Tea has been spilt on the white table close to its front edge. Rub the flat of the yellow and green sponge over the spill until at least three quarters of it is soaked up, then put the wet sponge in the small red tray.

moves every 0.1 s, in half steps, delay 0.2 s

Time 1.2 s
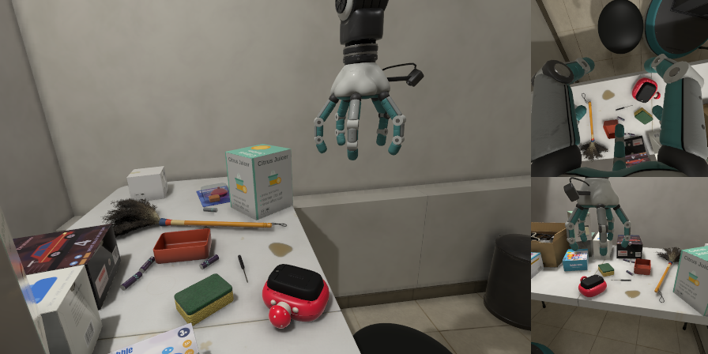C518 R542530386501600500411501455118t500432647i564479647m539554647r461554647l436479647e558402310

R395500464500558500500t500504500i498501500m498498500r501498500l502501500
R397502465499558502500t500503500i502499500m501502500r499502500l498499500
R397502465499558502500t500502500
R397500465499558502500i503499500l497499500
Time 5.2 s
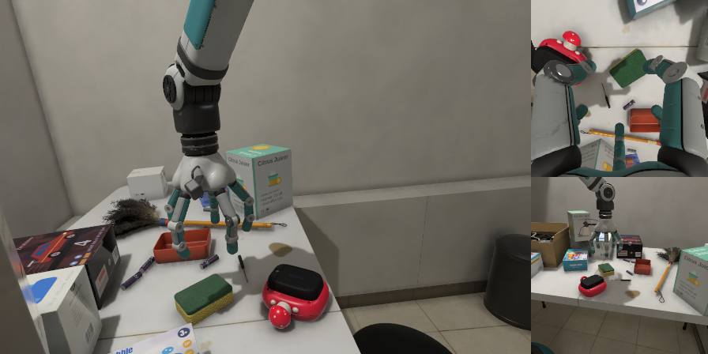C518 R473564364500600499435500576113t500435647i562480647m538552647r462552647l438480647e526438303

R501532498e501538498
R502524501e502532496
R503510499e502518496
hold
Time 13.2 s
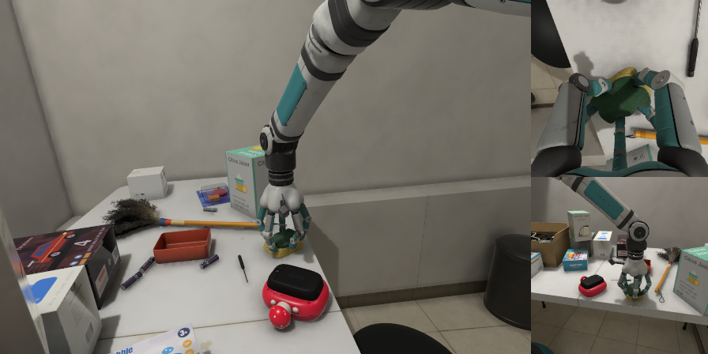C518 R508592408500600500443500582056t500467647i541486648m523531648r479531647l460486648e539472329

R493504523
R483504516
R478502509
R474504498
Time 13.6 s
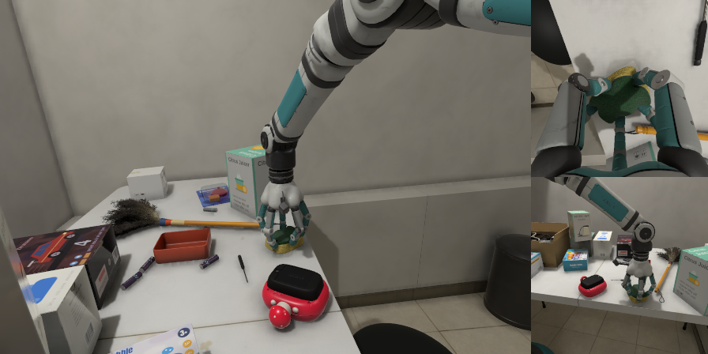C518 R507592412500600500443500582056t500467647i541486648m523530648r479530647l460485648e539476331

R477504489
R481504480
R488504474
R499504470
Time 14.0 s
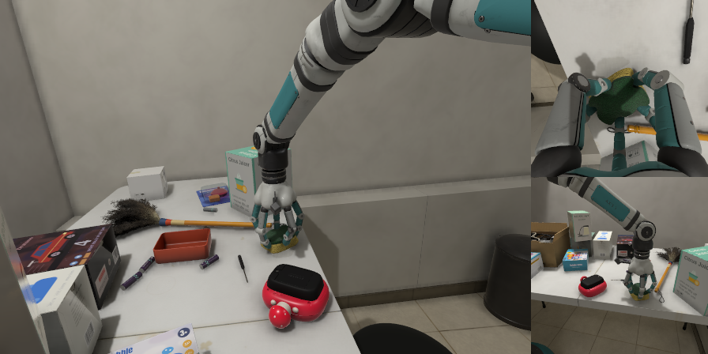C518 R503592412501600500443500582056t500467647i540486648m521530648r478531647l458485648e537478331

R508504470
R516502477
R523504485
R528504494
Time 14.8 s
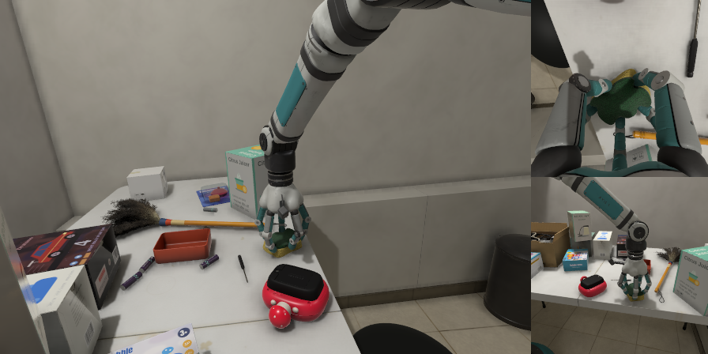C518 R507592407500600501442499582057t500468647i540487648m523532648r478532648l460486648e538472328

R496502522
R487502518
R479502512
R475504501
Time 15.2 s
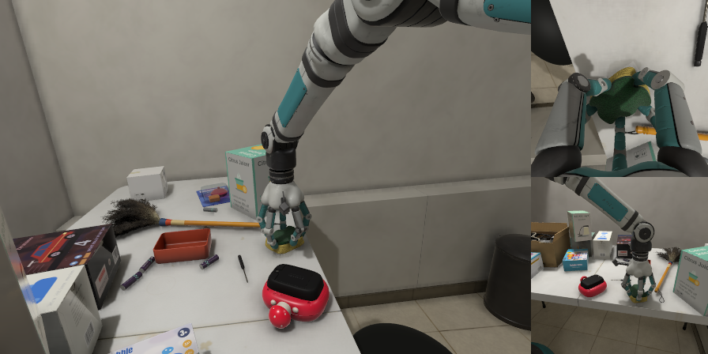C518 R507592411500600500443500582057t500467647i540486648m523531648r479531647l460485648e539476330

R477504493
R483502494
hold
hold
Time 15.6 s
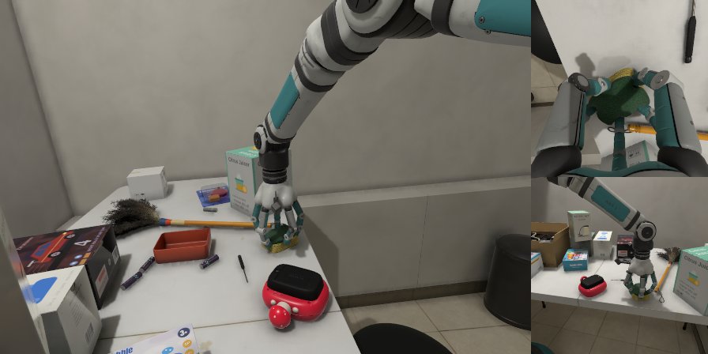C518 R503592412501600500443500582056t500466647i540486648m521531648r478531647l459485648e537478331

hold
R497494496
R495482496
R493462496501504503500
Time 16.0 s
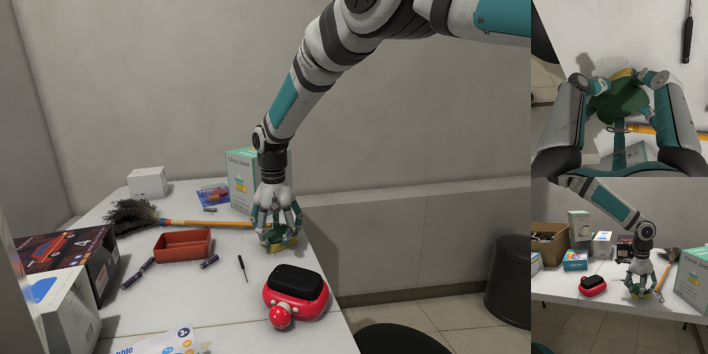C518 R503592412501600500443500582056t500466647i540486648m521531648r478531647l459485648e537478330

R492440498501506503500
R488424497501512503500
R478422496502518505500
R456428494502520505500
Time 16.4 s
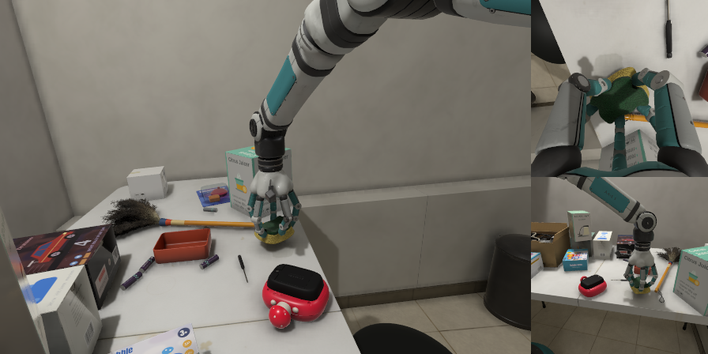C518 R501583412499600501445499584056t500467647i540486648m521531648r478531648l459486648e537474329

R436440493502520505500
R419458493505522504500
R406474492505524504500
R400484491504524506500
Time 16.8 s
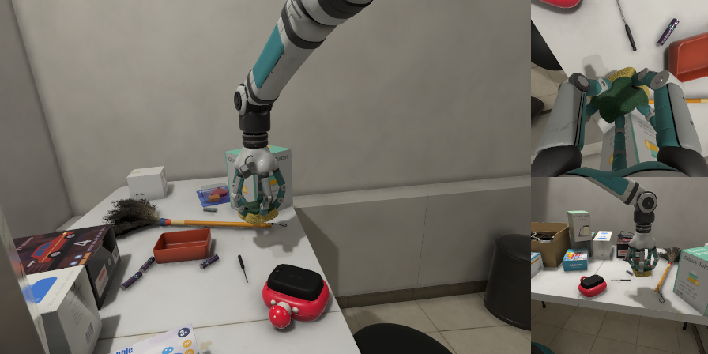C518 R487568411496600504461495592056t500467647i540487648m521531648r478531648l459486648e533468324

R402490492504524506500
R403494493505524507500
R406498492505522507500
R418500491505518504500
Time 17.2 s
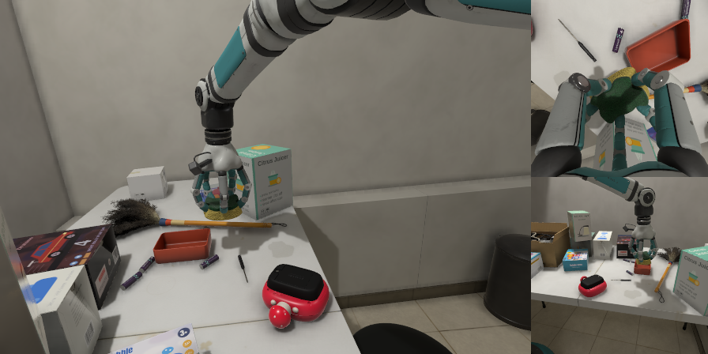C518 R465566410493599508480491597056t500467647i540487648m521531648r478531648l459486648e523477323

R435502492503516504500
R458500495503512504500
R475498497
R490496497502502501500
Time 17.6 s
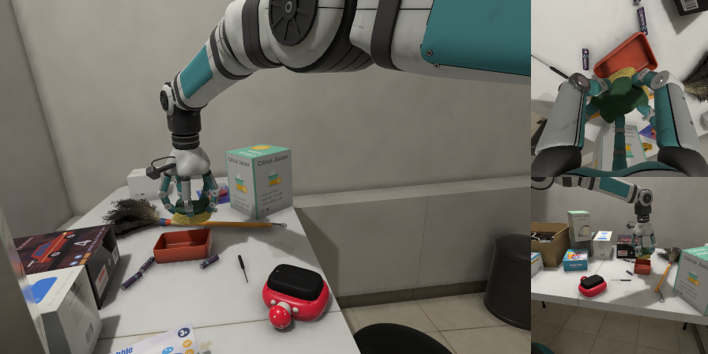C518 R450567409492599511492488599056t500467647i540487648m521531648r478531648l459486648e516487322

hold
R501496498
hold
hold
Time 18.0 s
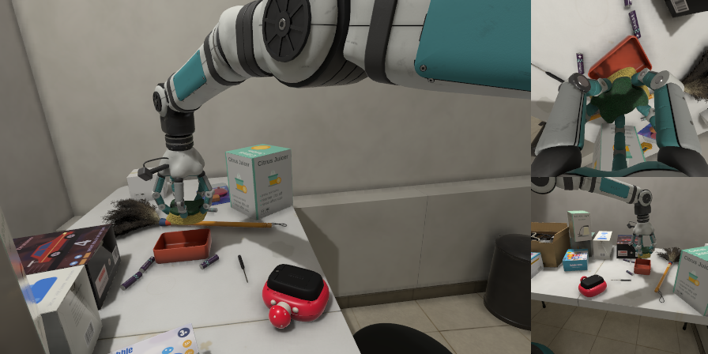C518 R448566409491599512493488599056t500467647i540487648m521531648r478531648l459486648e516489322

R497504496
R493512496
R489524495502498501500
R487534496
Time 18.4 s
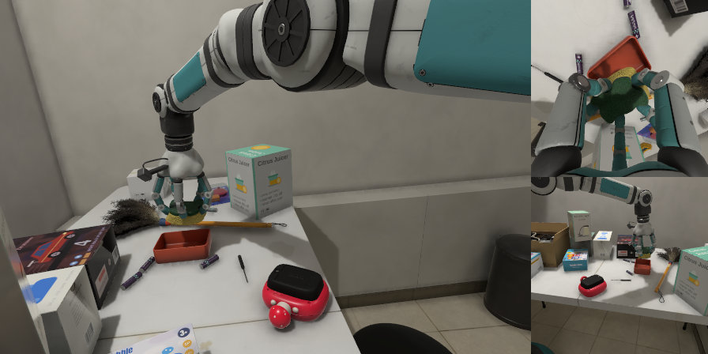C518 R447567409491599512493488599056t500467647i540487648m521531648r478531648l459486648e515490322

R488536497
R493536496
R497534496
R501532498
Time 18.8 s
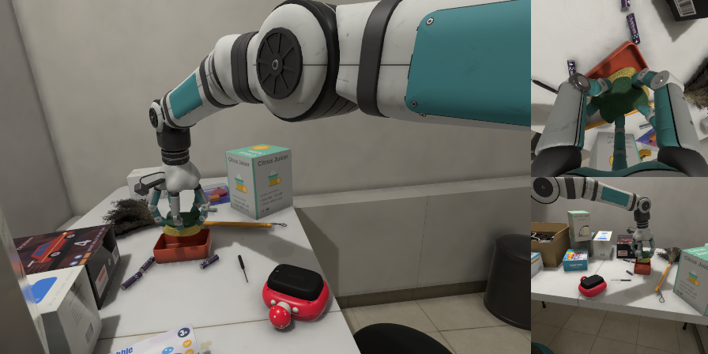C518 R444575409491599512492487599056t500467647i540487648m521531648r478531648l459486648e514497322

R502526496
R502516496
R501506498
hold
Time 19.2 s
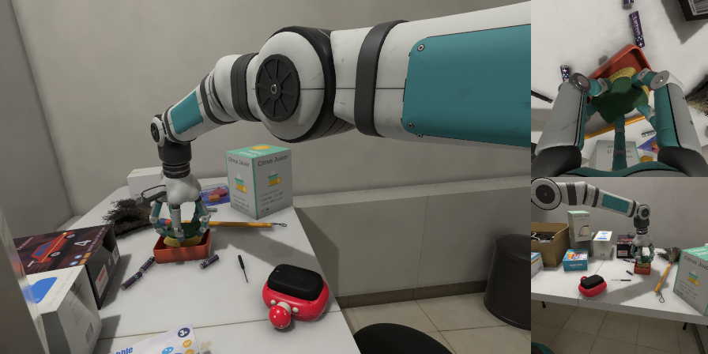C518 R444582409491599512492487599056t500467647i540487648m521531648r478531648l459486648e513502323

hold
hold
hold
hold
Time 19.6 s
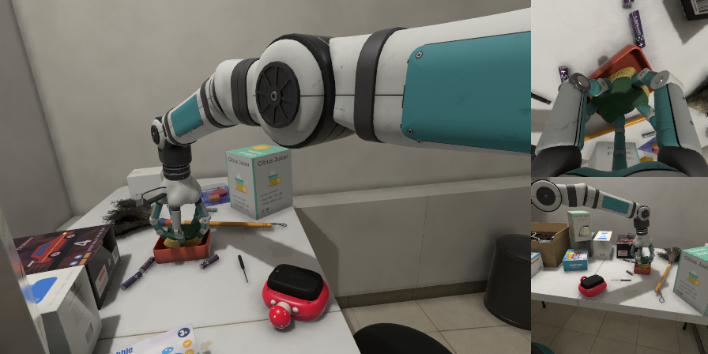C518 R444583409491599512492487599056t500467647i540487648m521531648r478531648l459486648e513503323

Rt500499500i497502499m499498499r501498499l504502499
Rt500487501i507498500m506508500r494507500l494499500
Rt500473500i518495499m514518499r486518499l483496499
Rt500471499i520494499m515520499r485520499l481495499
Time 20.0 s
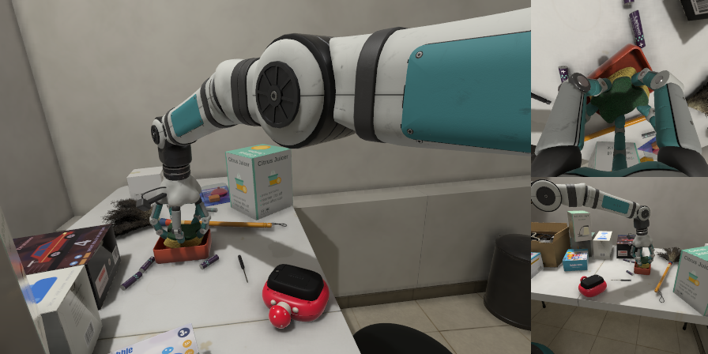C518 R444583409491599512492487599058t500466647i540486648m522531648r478532648l459486648e513503323

Ri518495498m514518498r487517499l483495498
Rt500491499i510497499m507509499r494508499l490497499
Ri503499499m502503499l496499499
Rl500500499
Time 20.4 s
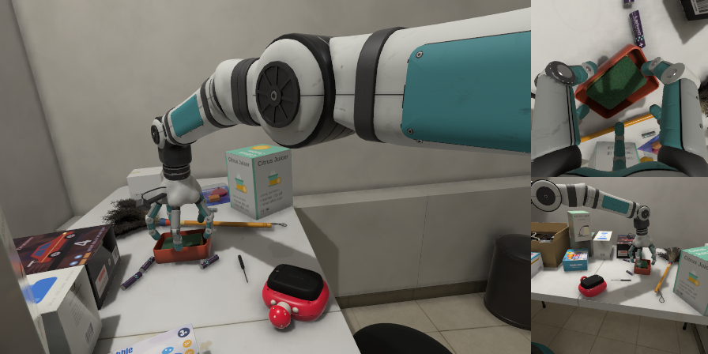C518 R444583409491599512492487599112t500436647i561480647m538552647r463552647l439480647e513503323

R504492497l501500500
R504486497
R502470496
R503452495
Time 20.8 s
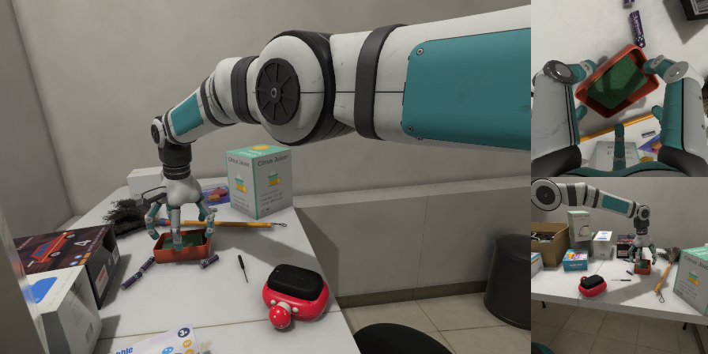C518 R444582409491599512492487599114t500435647i562480646m538553646r462553647l438480646e513502323

R507436490
R513424482
R518424478
R520434477
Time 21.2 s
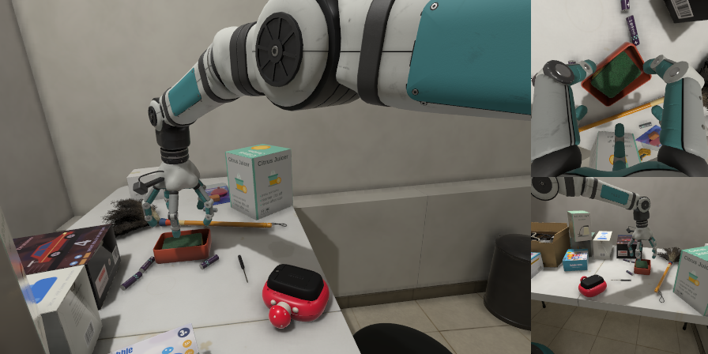C518 R445571408491599512492487599114t500435647i562480646m538553646r462553647l438480647e514494322

R517454479
R512470484
R507482490
hold
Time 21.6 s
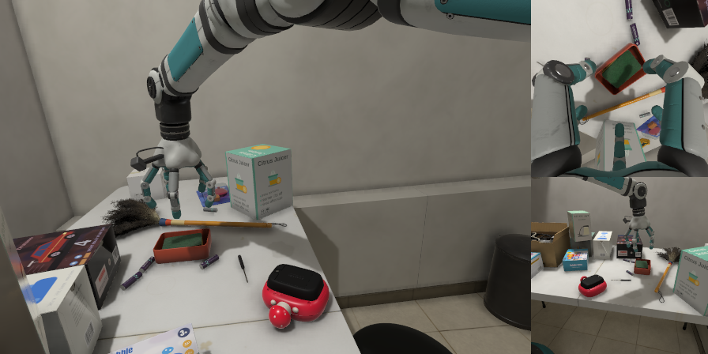C518 R449558403491599512492487599114t500435647i562480646m538553646r462553647l438480647e517475318

hold
hold
hold
hold
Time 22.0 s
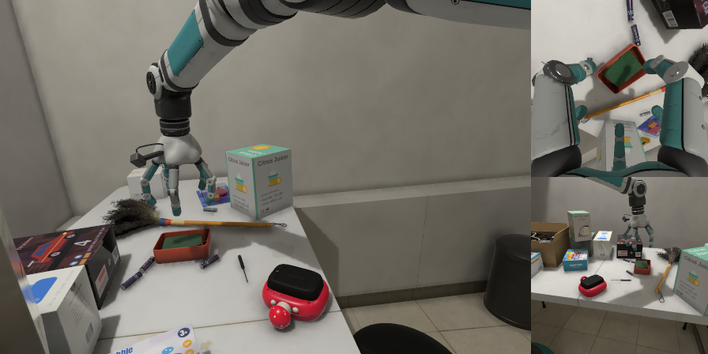C518 R449558403491599512492487599114t500435647i562480646m538553646r462553647l438480647e518474317

hold
hold
hold
hold
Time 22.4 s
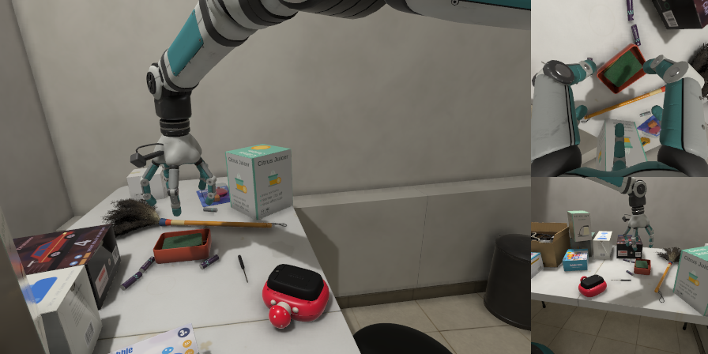C518 R449558403491599512492487599114t500435647i562480646m538553646r462553647l438480647e518474317

hold
hold
hold
hold
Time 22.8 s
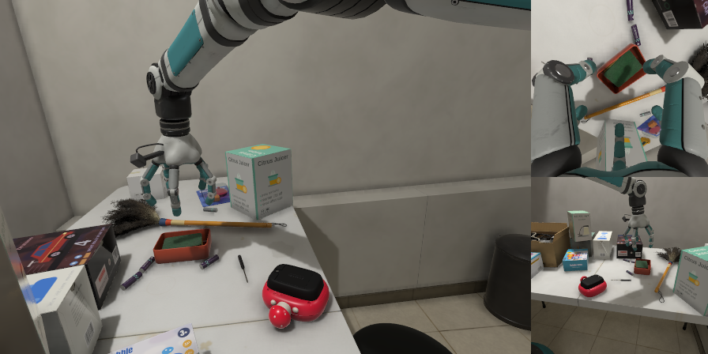C518 R449558403491599512492487599114t500435647i562480646m538553646r462553647l438480647e518474317

hold
hold
hold
hold
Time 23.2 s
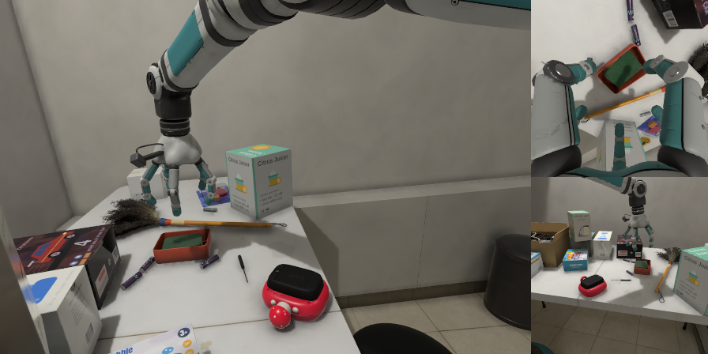C518 R449558403491599512492487599114t500435647i562480646m538553646r462553647l438480647e518474317

done
